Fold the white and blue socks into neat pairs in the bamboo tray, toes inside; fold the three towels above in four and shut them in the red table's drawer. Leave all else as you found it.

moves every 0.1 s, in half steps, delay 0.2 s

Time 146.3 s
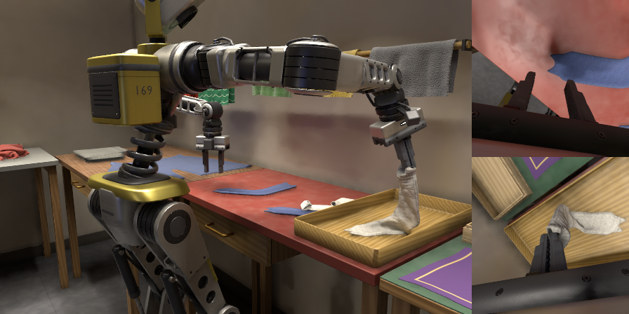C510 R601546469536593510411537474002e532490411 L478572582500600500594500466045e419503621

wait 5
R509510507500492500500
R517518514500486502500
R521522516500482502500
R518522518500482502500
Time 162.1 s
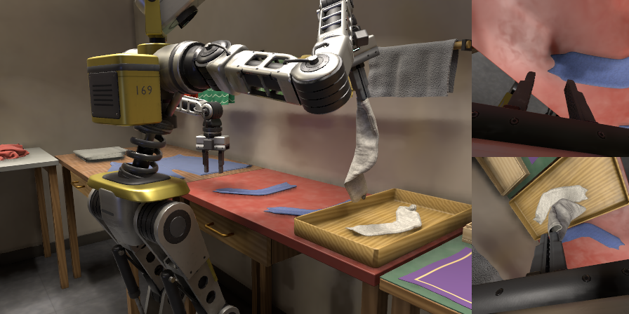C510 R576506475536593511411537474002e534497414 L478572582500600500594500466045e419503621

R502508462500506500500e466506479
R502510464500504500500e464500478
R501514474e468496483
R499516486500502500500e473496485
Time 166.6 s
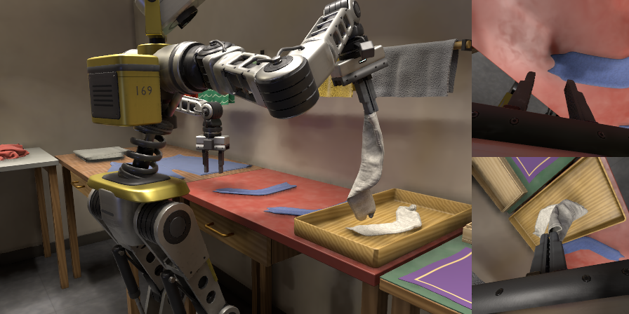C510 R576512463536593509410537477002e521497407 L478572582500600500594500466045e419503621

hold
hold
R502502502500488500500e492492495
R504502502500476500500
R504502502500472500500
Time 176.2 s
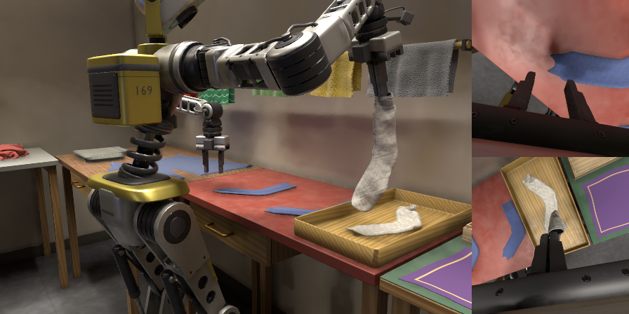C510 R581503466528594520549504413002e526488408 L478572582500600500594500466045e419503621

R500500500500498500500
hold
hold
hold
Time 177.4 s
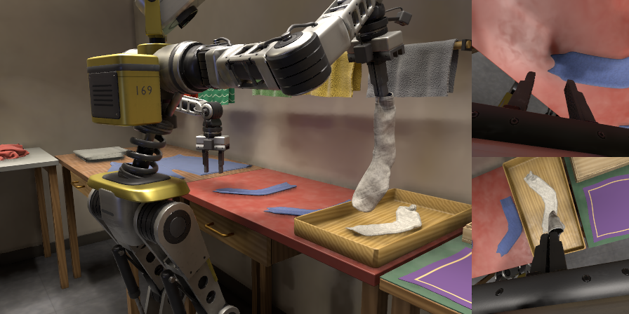C510 R582503466528594520552503415002e526488408 L478572582500600500594500466045e419503621

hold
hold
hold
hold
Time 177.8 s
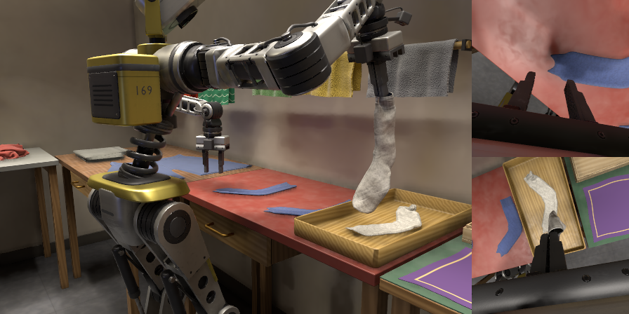C510 R582503466528594520552503415002e526488408 L478572582500600500594500466045e419503621

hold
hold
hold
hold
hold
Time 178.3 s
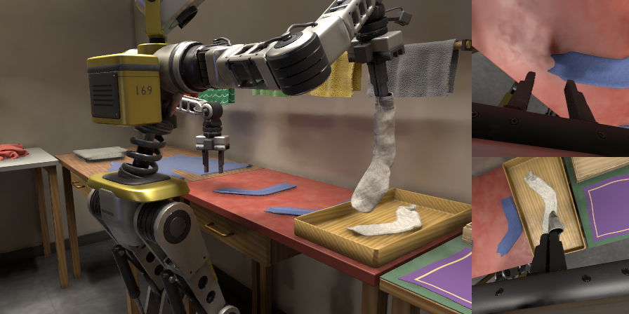C510 R582503466528594520552503415002e526488408 L478572582500600500594500466045e419503621

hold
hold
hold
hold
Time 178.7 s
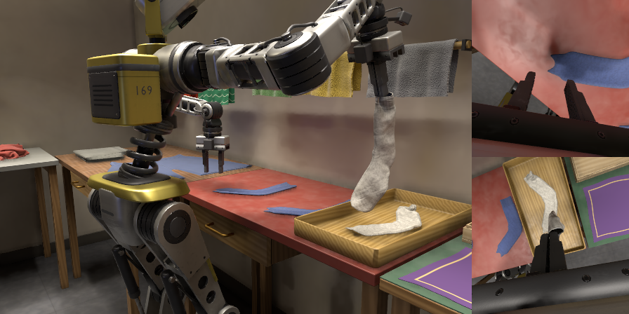C510 R582503466528594520552503415002e526488408 L478572582500600500594500466045e419503621

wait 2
R500504502502510502500
R500508502506520505500
R500510502508524505500
R500510502508524505500
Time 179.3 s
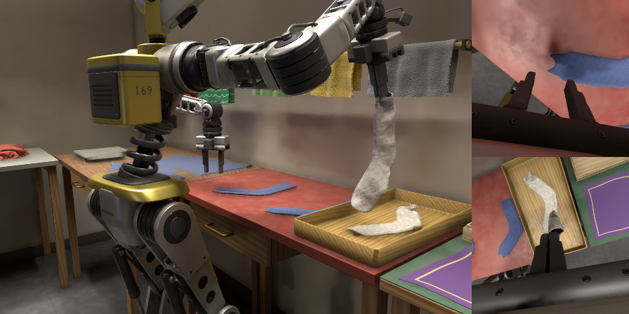C510 R582504466528594520546505411002e526488408 L478572582500600500594500466045e419503621

R502510502508524505500e502506502
R502510504508524505500
R502510504506524505500
R500510502505524507500
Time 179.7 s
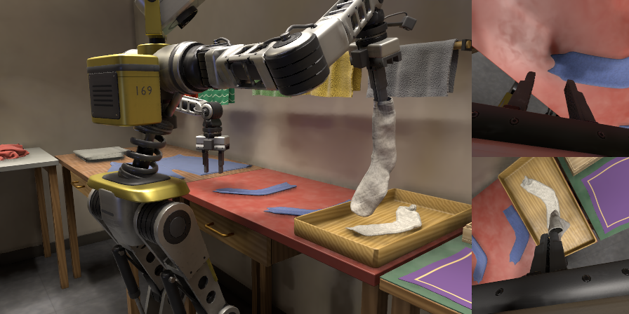C510 R582506467528594520529512405002e525489407 L478572582500600500594500466045e419503621

R500508502507524507500
R500508502508524505500
R500510502508524505500
R500512502508522505500
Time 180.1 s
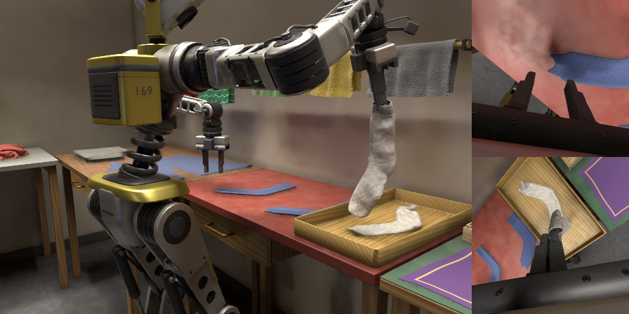C510 R582508467528594520511517402002e525488407 L478572582500600500594500466045e419503621

R502514502506514503500
R502518502502506500500
R502520502
R504522502
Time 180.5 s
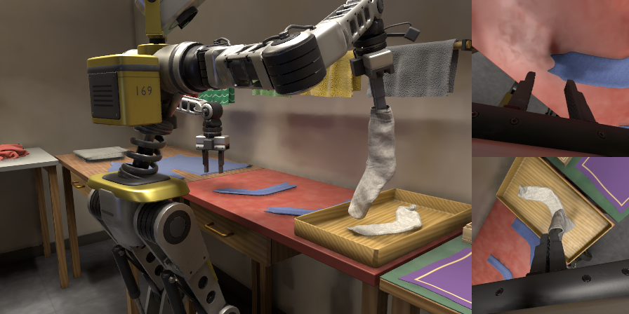C510 R582510468528594520500521402002e524488407 L478572582500600500594500466045e419503621

R510522503500502500500
R518524506500504500500
R521524508502504502500
R523524506502504502500
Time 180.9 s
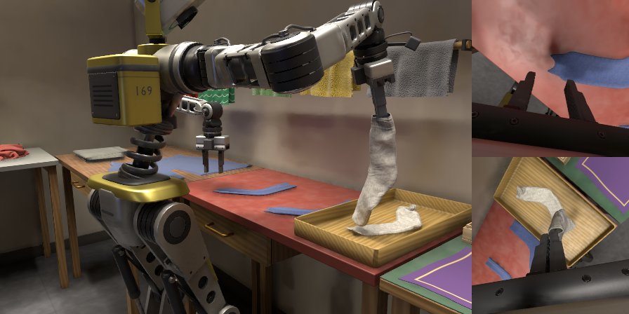C510 R584516469528594520498521402002e524488407 L478572582500600500594500466045e419503621

R523524506502504500500
R521524508502504500500
R521524508502506500500
R520522506e511504507
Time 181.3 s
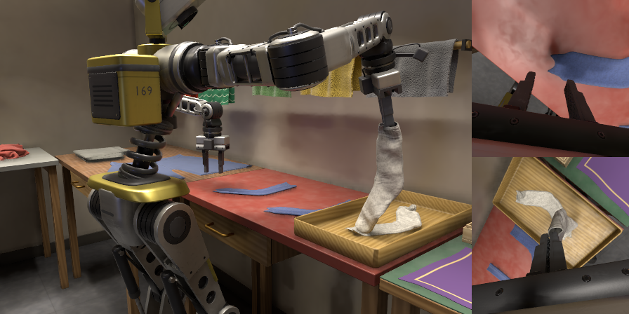C510 R589521470528594520495522403002e526487408 L478572582500600500594500466045e419503621

R514514503500502500500
hold
hold
hold
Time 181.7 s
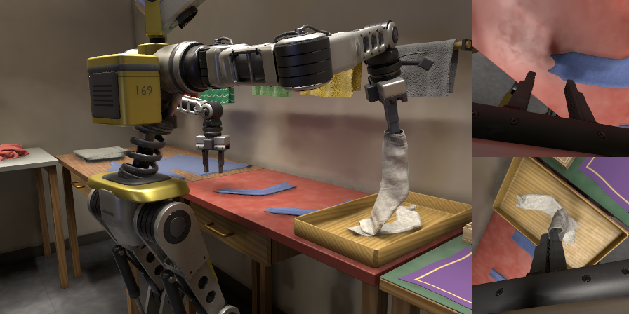C510 R592524471528594520493523403002e528487409 L478572582500600500594500466045e419503621

hold
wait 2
R510510503502504500500
R520518504502508502500
R526522505502508502500
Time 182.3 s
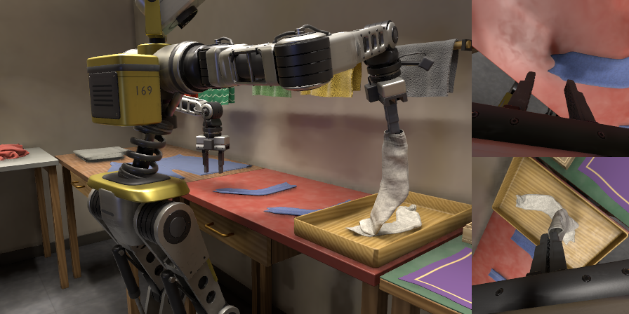C510 R592524471528594520493523403002e528487409 L478572582500600500594500466045e419503621

R526522505502506500500
R526522505502506500500
R525522507502508502500
R525522507502508502500
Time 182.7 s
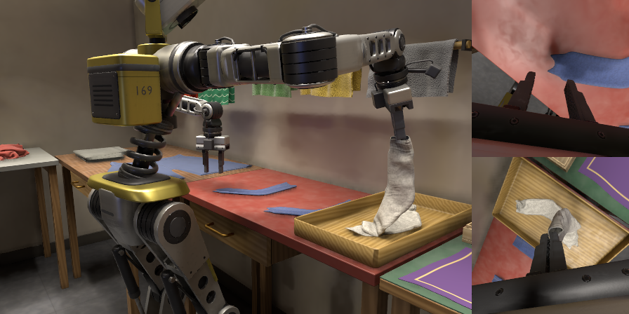C510 R597529472528594520488524404002e532487411 L478572582500600500594500466045e419503621

R526522505502508500500
R524522504502508500500
R523522506502508500500
R523526508504508502500
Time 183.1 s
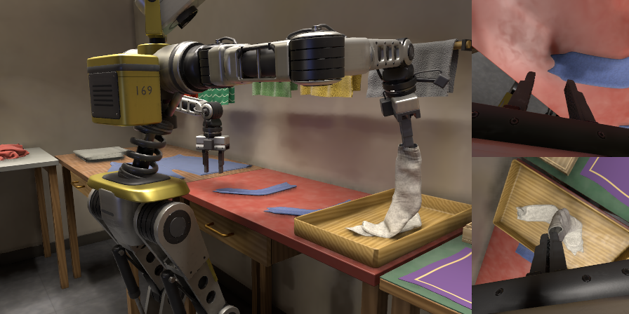C510 R603534473528594520482525405002e535486413 L478572582500600500594500466045e419503621

R521530510504508502500
R519532512502508500500
R519532512502508500500
R521534512502510502500
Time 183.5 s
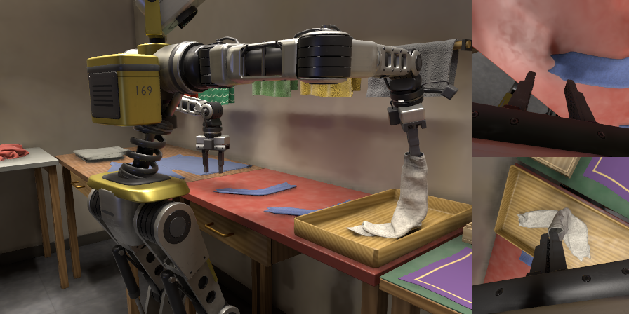C510 R607540475528594520476527407002e539486416 L478572582500600500594500466045e419503621

R521534512504510502500
R519534512504508502500
R517530510504508500500
R511518507502506500500
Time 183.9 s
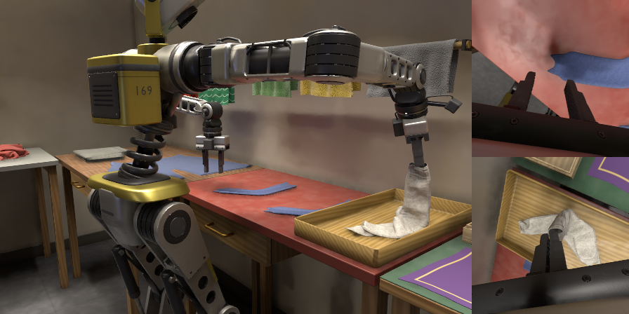C510 R612547478527594520470528409002e543486420 L478572582500600500594500466045e419503621

hold
hold
hold
hold
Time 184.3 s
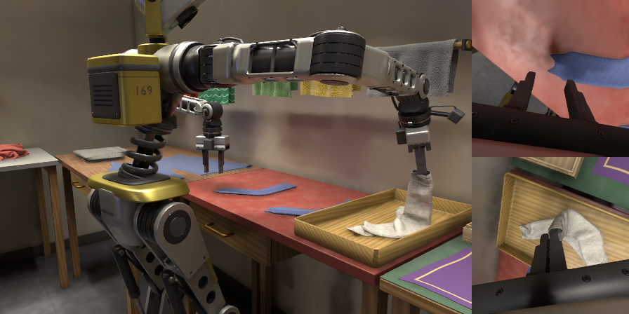C510 R614551479528594520467529410002e545486422 L478572582500600500594500466045e419503621

R492488503
R483478508498498500500
R479472510
R479474508
R479474508500498500500
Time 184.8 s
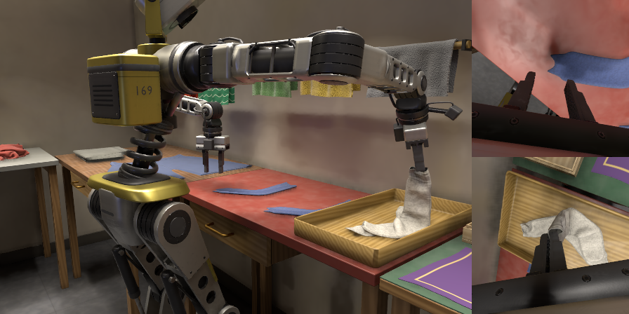C510 R611547480528594520468528410002e544485420 L478572582500600500594500466045e419503621

R479474510
R479474510
R479474510500498500500
R479474510
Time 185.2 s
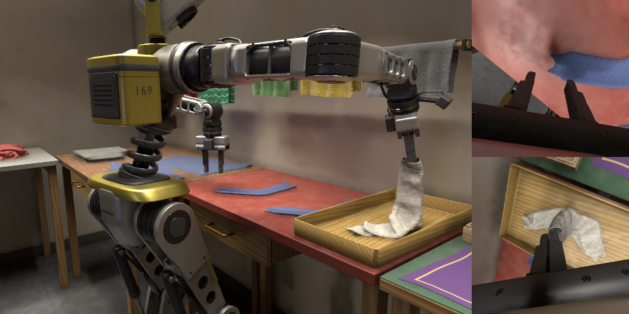C510 R607542482528594520469528409002e542485419 L478572582500600500594500466045e419503621

R481478510
R495494510
R511512509500502502500
R517522510500504502500
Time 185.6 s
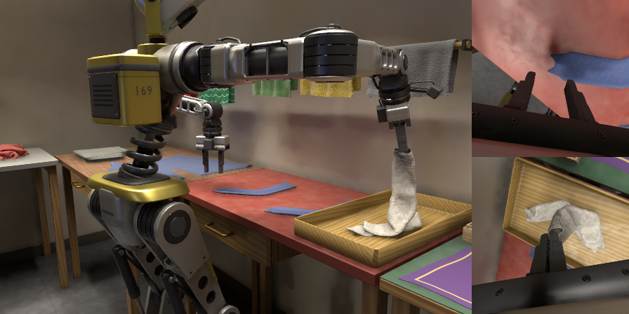C510 R603537484528594520470529409002e541485418 L478572582500600500594500466045e419503621

R519522512502504500500
R519522510502504500500
R517522510502504500500
R517522510
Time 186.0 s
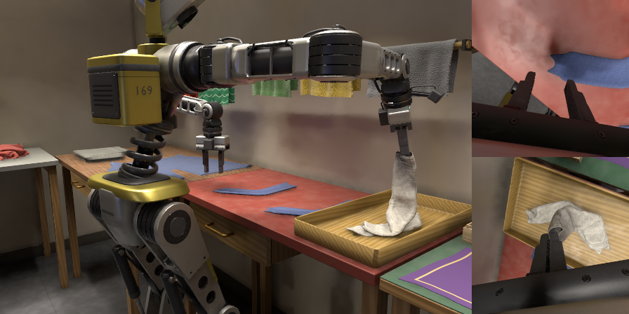C510 R607541486528594520467529410002e545485421 L478572582500600500594500466045e419503621

R519522512500504500500
R519522512
R517522512502504502500
R515522514
